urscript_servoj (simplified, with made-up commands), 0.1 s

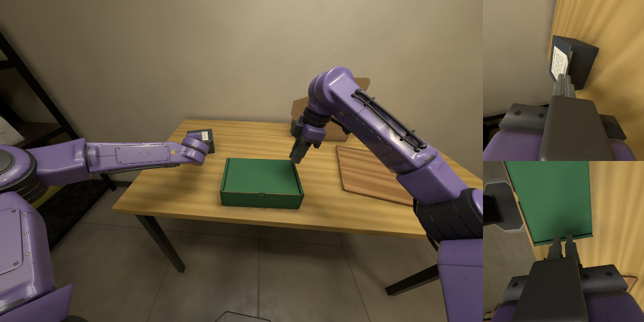R joints 100 25 110 73 -28 -138 10, 550 -94 146, -1 17 -98, 100 10 0, 12. L joints 127 45 49 106 -118 -75 30, 667 280 90, 85 32 -41, -39 -14 -91, 0. Torso joints 495. Base. Head 9 40. Camera 132 12 462, 76 12 -64, 15 -99 0
right: servoj([1.7387, 0.4320, 1.9182, 1.2742, -0.4887, -2.4156, 0.1795])
right: rq_move(223)
left: servoj([2.2208, 0.7920, 0.8571, 1.8584, -2.0633, -1.3114, 0.5202])
left: rq_move(254)
set_torso([0.495])
set_base([0.000, 0.000, 0.0000])
set_head([0.1549, 0.6957])

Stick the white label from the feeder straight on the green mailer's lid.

right: servoj([1.7393, 0.4267, 1.9173, 1.2644, -0.4884, -2.4179, 0.1769])
left: servoj([2.2137, 0.7895, 0.8544, 1.8529, -2.0439, -1.2997, 0.5068])
left: rq_move(255)
set_base([0.000, 0.000, -0.0002])
